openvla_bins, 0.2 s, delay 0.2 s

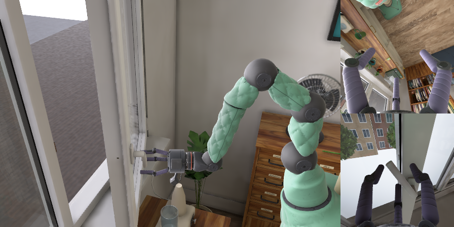R -95 169 1088, -100 0 -1, 1 88 -48, 66. L 472 183 585, 0 85 52, 94 18 -29, 102. Camera 2060, 0 -85 -52

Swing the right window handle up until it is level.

128 128 128 128 128 128 36 129 128 128 128 128 128 255
